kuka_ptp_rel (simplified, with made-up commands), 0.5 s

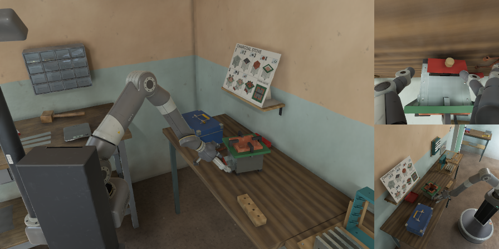R joints 31 47 -10 108 -130 25 62, 523 -511 69, 23 -68 -70, 96 29 3, 110, tips 0 -66 176, 30 125 157, 0 67 176, -30 124 157. Torso joints 792. Base. Camera -729 -424 931, 89 7 -45, 6 -100 -5

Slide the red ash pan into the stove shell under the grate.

PTP_REL {A1 1.25, A2 1.63, A3 -0.79, A4 -3.94, A5 3.13, A6 -2.52, A7 -2.95}
GRIP(104.3)
SET_middle({middle_x 0.0, middle_y -1.9, middle_z 0.8})
SET_base({forward 0.0, left 0.0, turn_left -0.06})
